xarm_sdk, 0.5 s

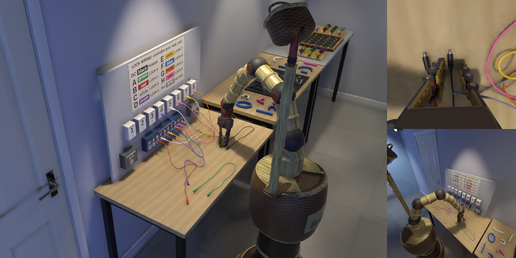R 580 -100 22, -1 10 -99, 99 13 0, 26. Base. Camera -832 1452 1453, 62 -57 -54, -67 -74 1
arm.set_servo_cartesian([579.6, -100.2, 22.4, 180.0, -5.8, 97.6])
arm.set_gripper_position(165)
base.move(0.0, 0.0, 0.0)

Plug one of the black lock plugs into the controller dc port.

arm.set_servo_cartesian([579.5, -99.7, 19.9, 180.1, -5.7, 97.6])
arm.set_gripper_position(0)
